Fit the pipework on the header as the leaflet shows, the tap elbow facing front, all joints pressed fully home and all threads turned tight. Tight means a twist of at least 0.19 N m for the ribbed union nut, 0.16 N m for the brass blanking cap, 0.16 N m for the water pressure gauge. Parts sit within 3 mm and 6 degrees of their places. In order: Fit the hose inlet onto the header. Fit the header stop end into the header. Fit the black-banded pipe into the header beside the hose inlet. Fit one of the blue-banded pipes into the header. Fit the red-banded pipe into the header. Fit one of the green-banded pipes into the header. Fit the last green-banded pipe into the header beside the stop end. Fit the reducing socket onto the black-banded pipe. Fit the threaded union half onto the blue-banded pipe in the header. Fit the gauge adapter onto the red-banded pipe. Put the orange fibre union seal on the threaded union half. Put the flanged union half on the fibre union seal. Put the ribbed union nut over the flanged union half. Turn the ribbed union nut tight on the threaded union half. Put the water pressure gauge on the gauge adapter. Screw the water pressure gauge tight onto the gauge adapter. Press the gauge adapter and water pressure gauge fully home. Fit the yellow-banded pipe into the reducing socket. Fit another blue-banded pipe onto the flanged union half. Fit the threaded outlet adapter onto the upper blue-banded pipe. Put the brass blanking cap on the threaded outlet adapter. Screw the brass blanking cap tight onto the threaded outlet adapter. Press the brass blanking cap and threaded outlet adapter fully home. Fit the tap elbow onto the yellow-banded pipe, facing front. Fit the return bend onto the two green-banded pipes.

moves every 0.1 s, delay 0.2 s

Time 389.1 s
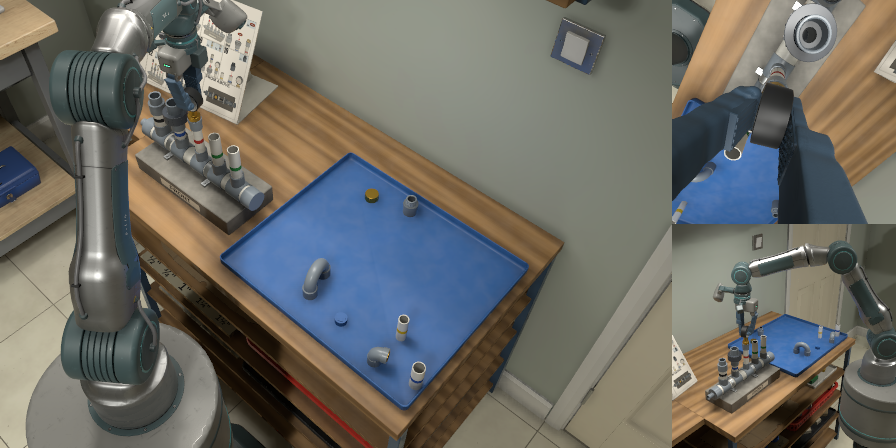C551 R428737524500600499556501583021e418653432

R503506495500542500500
R502506495500536499500
R501506495500529499500
R500506496499522499500
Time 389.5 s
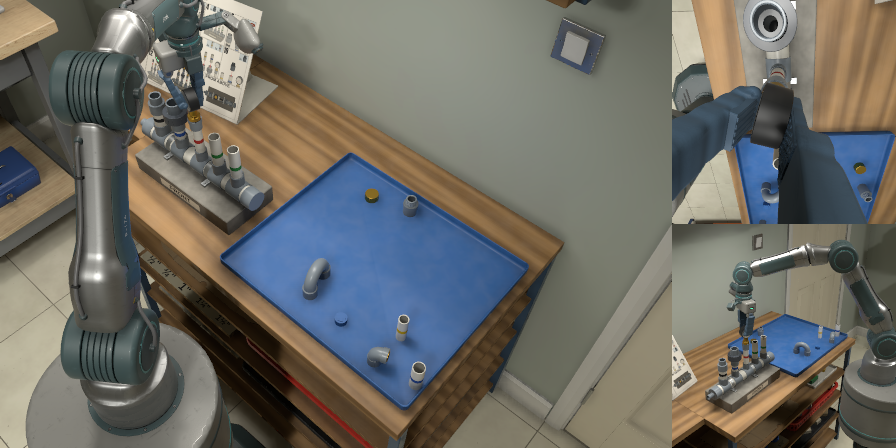C551 R429737523500600500592500538021e418652431

R501506496499516500500
R501506497499509500500
R500506497500504499500
hold
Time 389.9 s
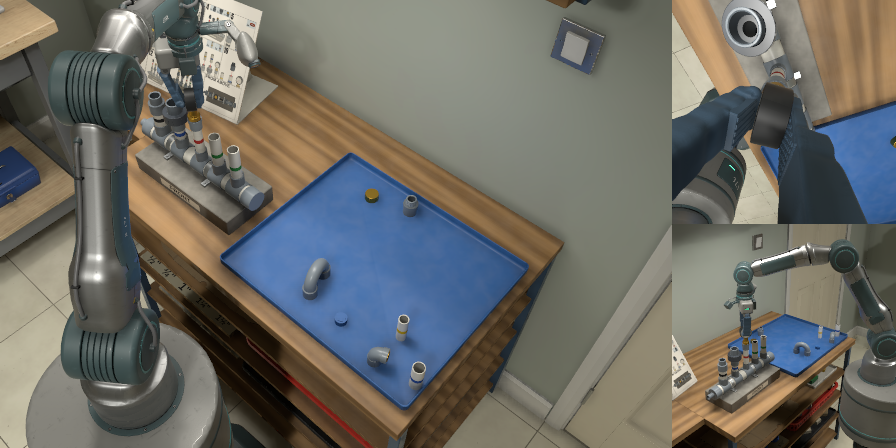C551 R429737522500600500599500516021e418652431

hold
hold
R501504498499500500540
R503502499499500500540
R510500500500500499540
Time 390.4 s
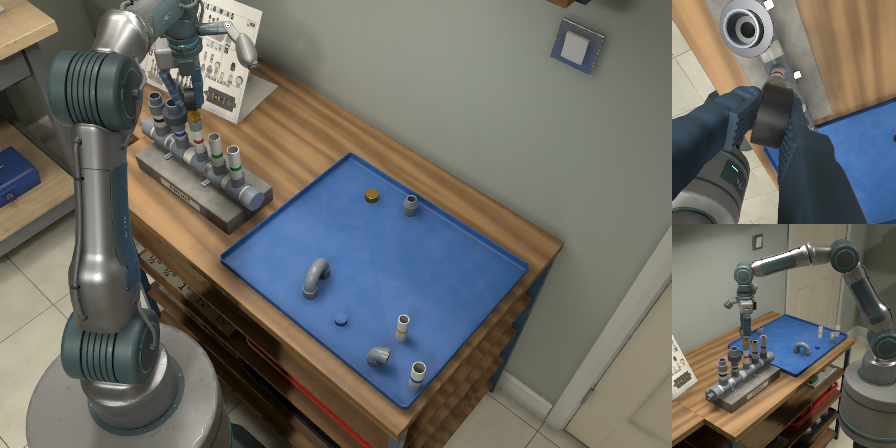C551 R429737522500600500599500515021e418652431

R515497501501499499538
R512495501501492500500
R504497502500484500500
R498499505500474500500
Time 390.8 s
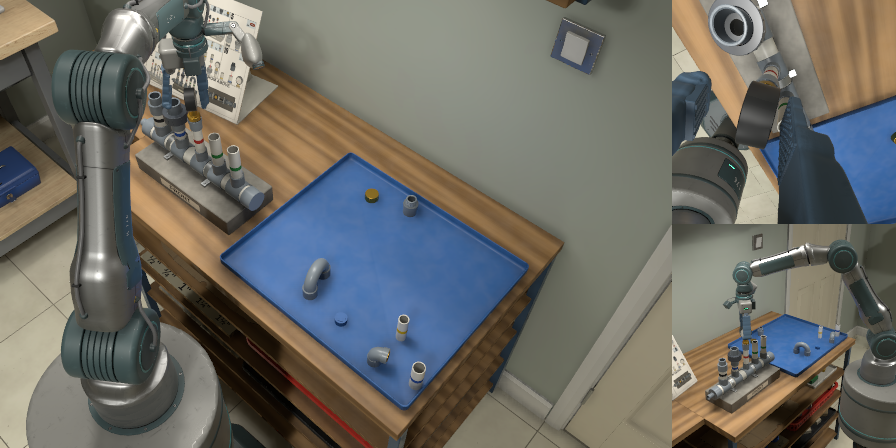C551 R433737523501600499599500516065e420652431

R496499507500466500500
R494499508500456500500
R492498508500449500500
R489499507501445500500
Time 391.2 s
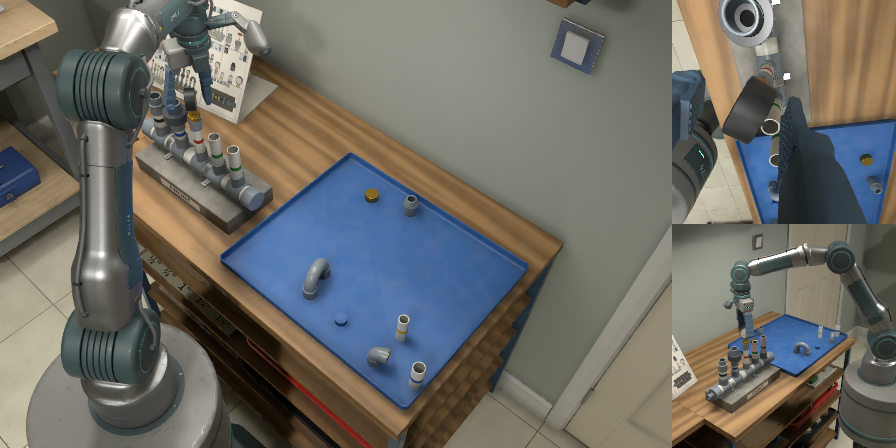C551 R432737526500600499585500553065e420654434

R488499505501444500500
R487498503501444500500
R487498500500444500500
R487498498500444500500
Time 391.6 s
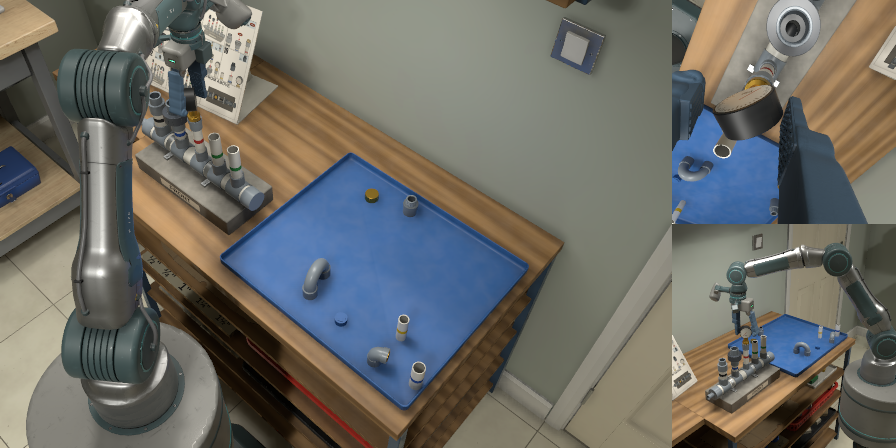C551 R429737528501600499534501594065e418655436

R486499495500444501500
R488498492500445501500
R490499489500445501500
R491499487500444501500
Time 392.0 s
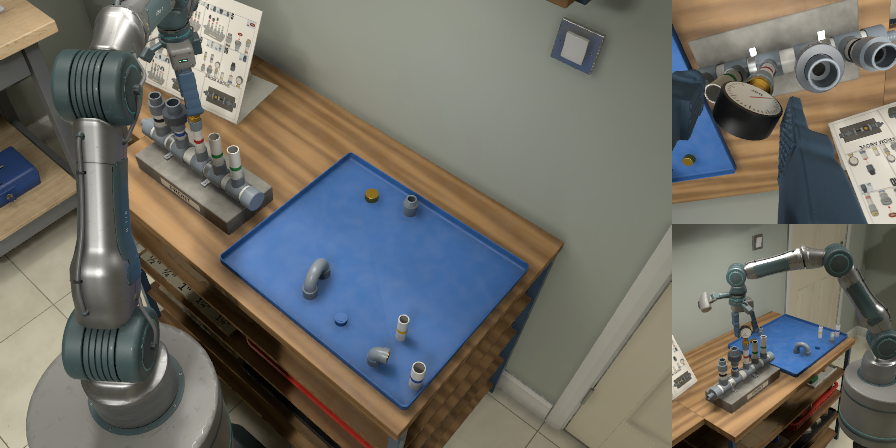C551 R423737528501600499449502586065e416654435

R493499487500445501500
R496498488500451500500
R498498489500459500500
R499498491500469500500
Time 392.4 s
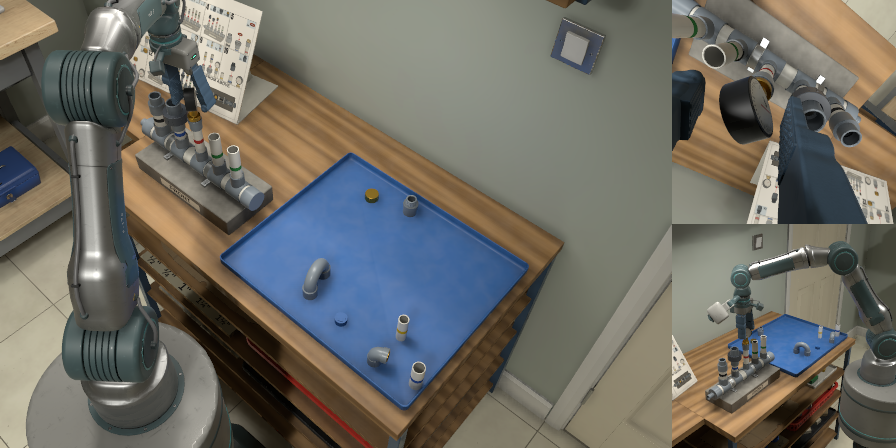C551 R419737524501600499404501527065e415652431

R501499493500478501465
R508499496500488500500
R514499499
R512498500
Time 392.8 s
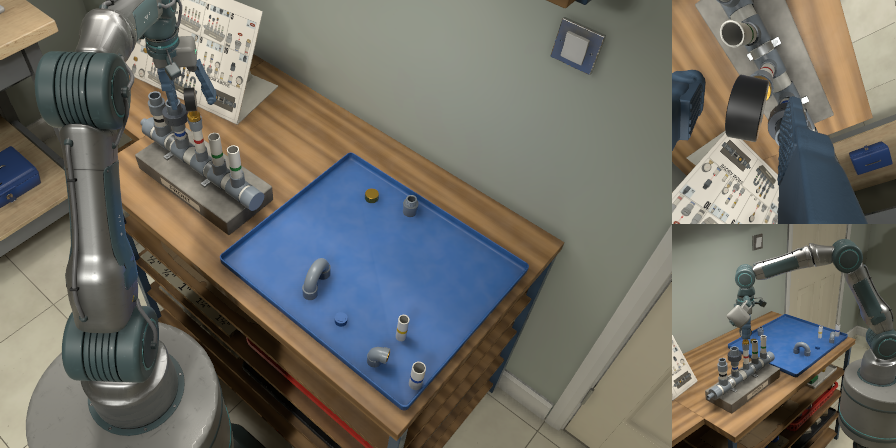C551 R419737521501600500401500486065e415650429

hold
hold
hold
hold
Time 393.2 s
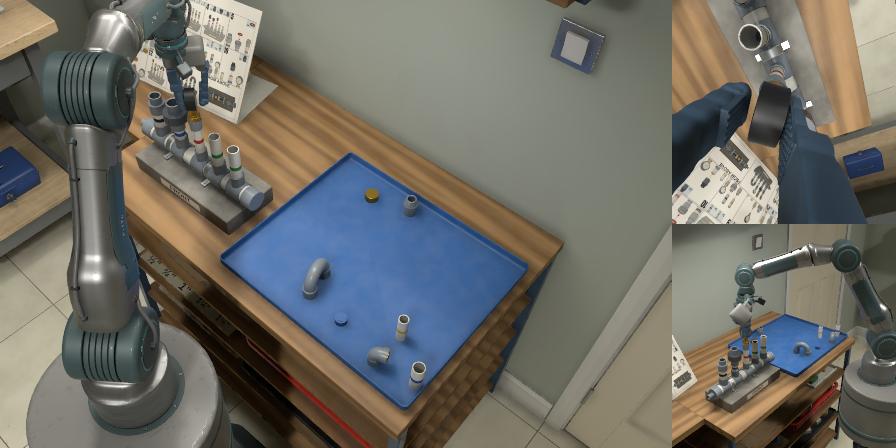C551 R423737521501600500401501485030e416651429

hold
R501499499500500500493
R502499499
hold
R501500498500500500495
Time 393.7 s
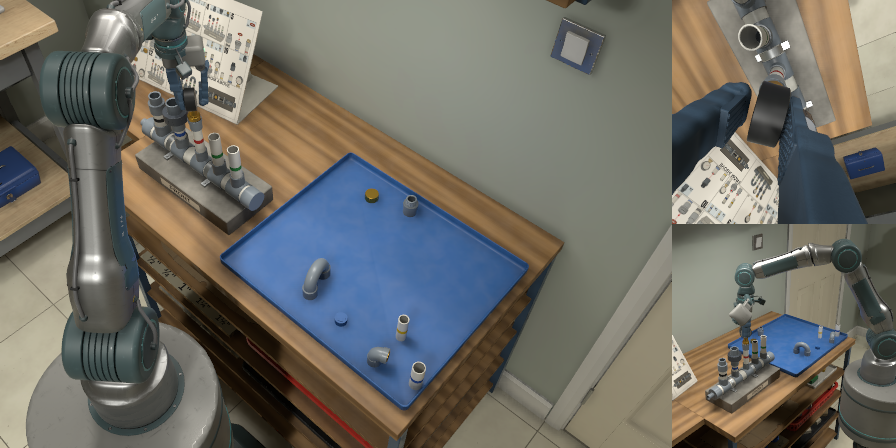C551 R423737521501600499401501485024e416651429

hold
R501501498500500500490
R500502498500500500490
R500503498500501500490
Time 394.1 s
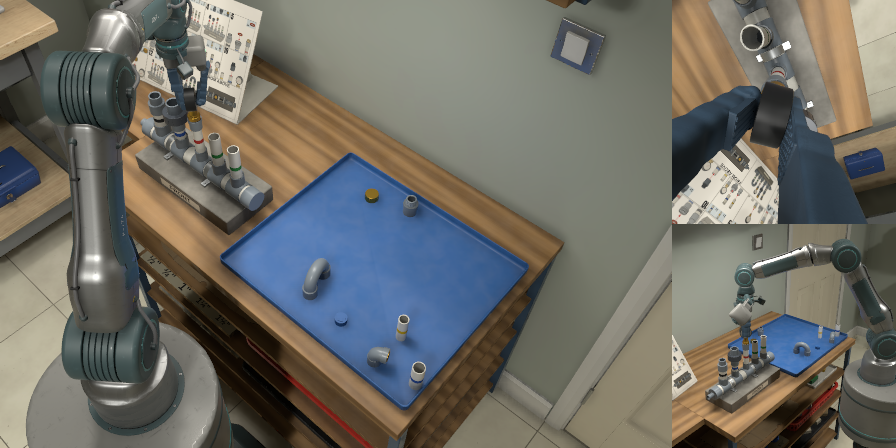C551 R424737521501600500401501485021e416651429

R500504498500505500500
R500505499500511500500
R500505500499518501500
R500505501499525501500
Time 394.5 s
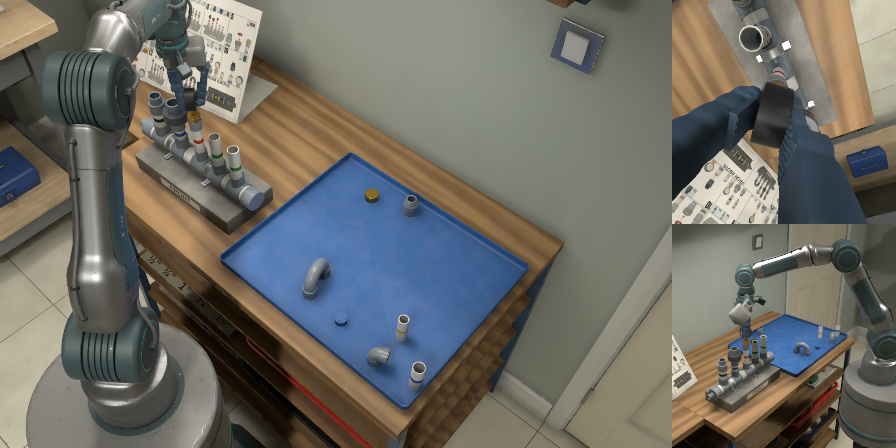C551 R424737522501600500400501491021e416651429

R501505501500532500500
R501505501500538500500
R502505502500543500500
R503505502500547500500
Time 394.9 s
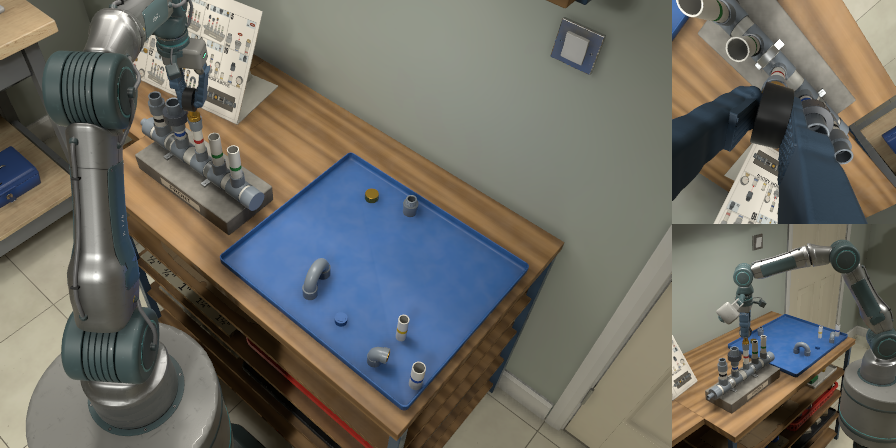C551 R424737523501600499405501532021e416652431

R503505502500548500500
R504505501501549500500
R504505500501549500500
R504505500501549500500
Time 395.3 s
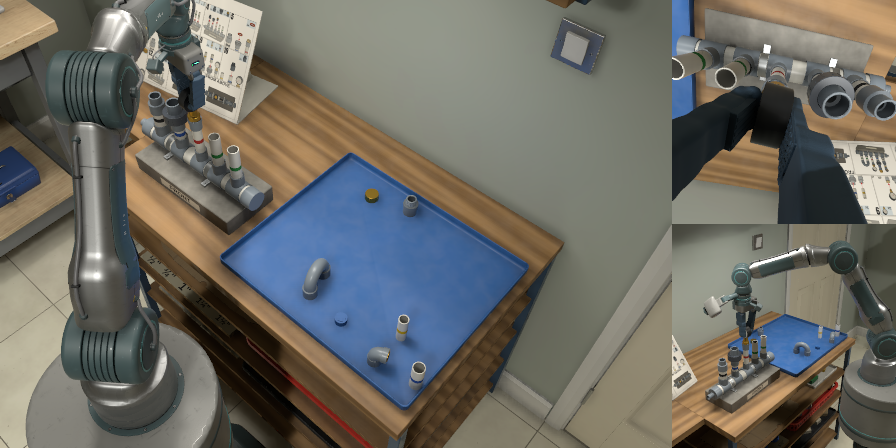C551 R425737524501600499445501583021e417653432

R504505499500549500500
R505505498500549500500
R505505498500549500500
R504505497500549500500
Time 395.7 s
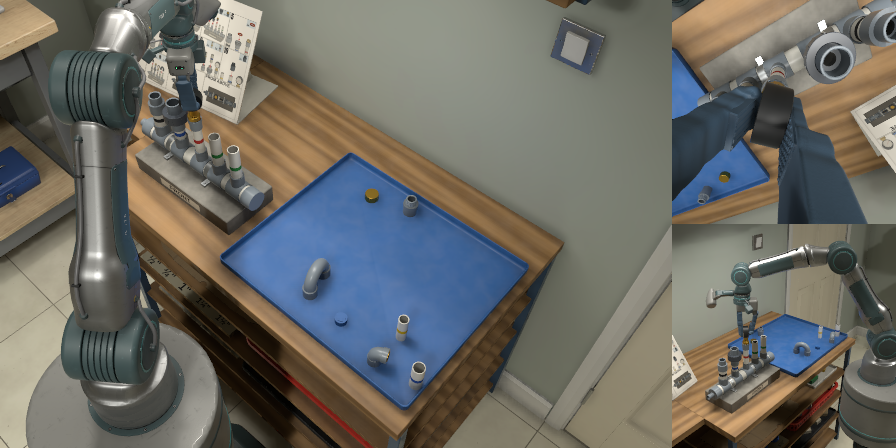C551 R427737524500600499509501600021e418653433

R504505496500549499500
R504505495500548499500
R503505495500545500500
R503505495500542500500
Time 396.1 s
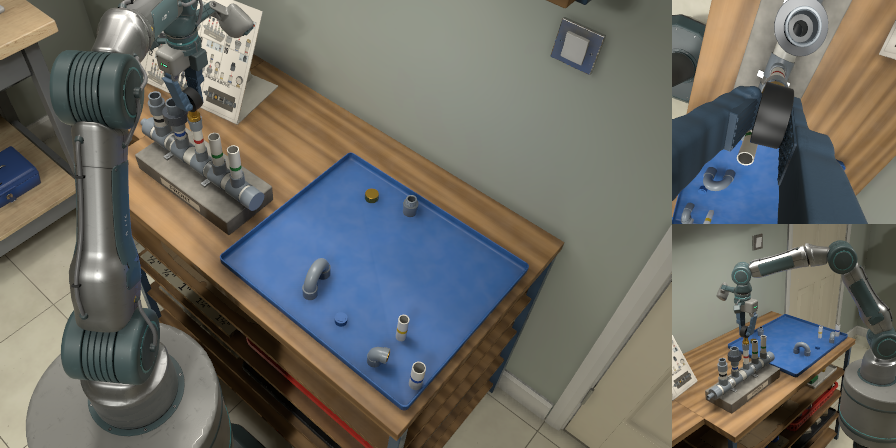C551 R428737524500600499569500572021e418652432

R502505495500536499500
R501505496500530499500
R500505496500523499500
R500505497500517499500
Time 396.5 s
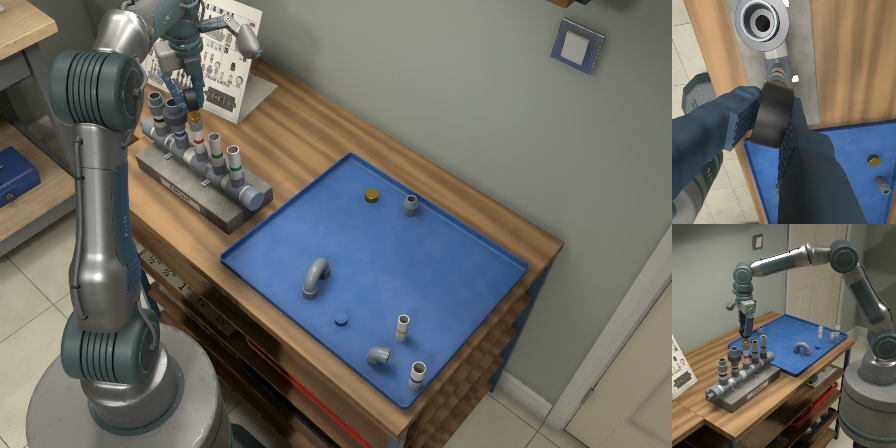C551 R429737522500600499595500530021e418652431

R500505497500509500500
hold
hold
R500505498
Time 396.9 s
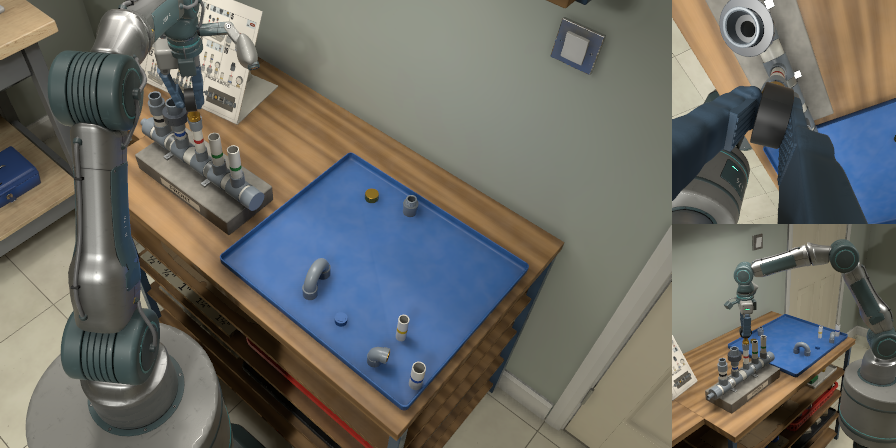C551 R429737522500600499599500515021e418652430

hold
R501504499500500499540
R501502499500500499540
R505500500500500499540
R512494500500500500525
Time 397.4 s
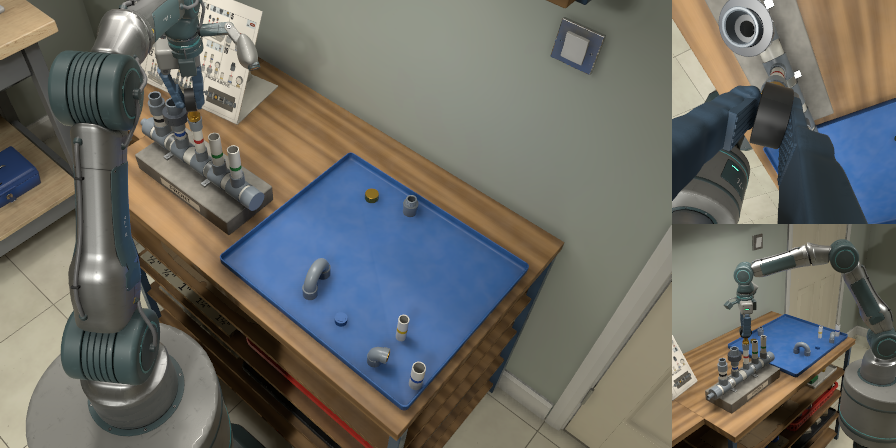C551 R429738522501600499599500515040e418652431

R515494501500496500500
R509497502500489500500
R501499504501480500500
R497499506501470500500
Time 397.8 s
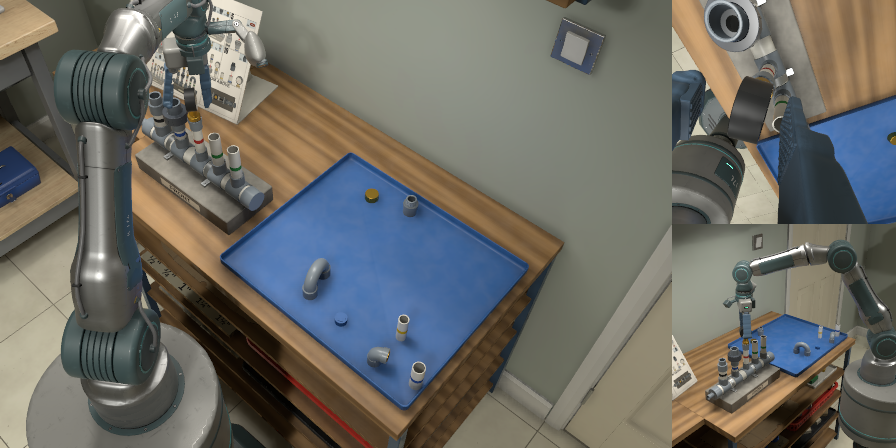C551 R434737523500600499598500521065e420653432

R495498507500461500500
R493498509500452500500
R491499508500446500500
R489499506501444500500
